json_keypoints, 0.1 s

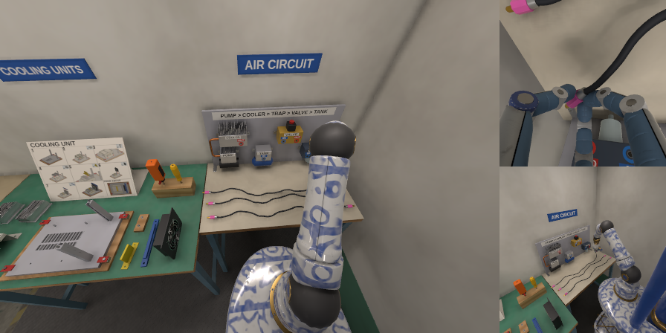R 569 -303 79, 23 -25 -94, 66 75 -3, 7, tips 0 -18 146, 5 6 142, -7 6 144. Base. Camera 20 144 735, 69 -6 -72, -9 -100 0
{"arm": {"points": [541.0, -272.3, 191.7, 560.0, -312.6, 79.5, 578.0, -292.4, 78.5], "thumb": [0.0, -17.5, 145.9], "index": [5.5, 5.8, 141.8], "middle": [-6.5, 6.4, 143.7]}, "base": [0.0, 0.0, 0.000]}

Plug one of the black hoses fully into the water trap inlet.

{"arm": {"points": [541.6, -262.1, 195.4, 568.3, -297.2, 83.0, 582.0, -275.4, 82.5], "thumb": [1.0, 6.5, 131.9], "index": [-4.5, -11.2, 129.8], "middle": [-1.5, -10.6, 135.7]}}
